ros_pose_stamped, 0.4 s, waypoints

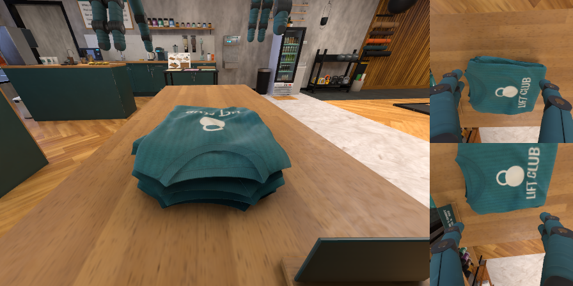R 537 -90 280, 0 1 -100, 100 -1 0, 126, tips 0 -75 145, 12 74 147, -12 73 147. L 546 154 261, -1 1 -100, 100 0 -1, 126, tips 0 76 145, 12 -74 147, -12 -74 147. Base. Head 0 30. Camera 199 0 242, 87 0 -50, 0 -100 0
right_pose: {position: {x: 0.5370, y: -0.0901, z: 0.2802}, orientation: {x: -0.710, y: -0.705, z: -0.005, w: 0.002}}
right_gripper: {position: 0.1261}
right_thumb: {thumb_x: 0.0000, thumb_y: -0.0747, thumb_z: 0.1453}
right_index: {index_x: 0.0115, index_y: 0.0735, index_z: 0.1469}
right_middle: {middle_x: -0.0115, middle_y: 0.0734, middle_z: 0.1470}
left_pose: {position: {x: 0.5462, y: 0.1539, z: 0.2608}, orientation: {x: -0.708, y: -0.706, z: -0.002, w: 0.006}}
left_gripper: {position: 0.1261}
left_thumb: {thumb_x: 0.0000, thumb_y: 0.0756, thumb_z: 0.1450}
left_index: {index_x: 0.0115, index_y: -0.0739, index_z: 0.1466}
left_middle: {middle_x: -0.0115, middle_y: -0.0737, middle_z: 0.1468}
base: {forward: 0.0000, left: 0.0000, turn_left: 0.000}
head: {pan: 0.000, tilt: 0.524}

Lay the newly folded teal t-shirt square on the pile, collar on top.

right_pose: {position: {x: 0.5371, y: -0.0901, z: 0.2801}, orientation: {x: -0.710, y: -0.705, z: -0.006, w: 0.002}}
right_thumb: {thumb_x: 0.0000, thumb_y: -0.0749, thumb_z: 0.1452}
right_index: {index_x: 0.0115, index_y: 0.0738, index_z: 0.1465}
right_middle: {middle_x: -0.0115, middle_y: 0.0745, middle_z: 0.1469}
left_pose: {position: {x: 0.5461, y: 0.1539, z: 0.2610}, orientation: {x: -0.708, y: -0.706, z: -0.002, w: 0.006}}
left_thumb: {thumb_x: 0.0000, thumb_y: 0.0751, thumb_z: 0.1456}
left_middle: {middle_x: -0.0115, middle_y: -0.0739, middle_z: 0.1467}
base: {forward: -0.0391, left: 0.0000, turn_left: 0.000}
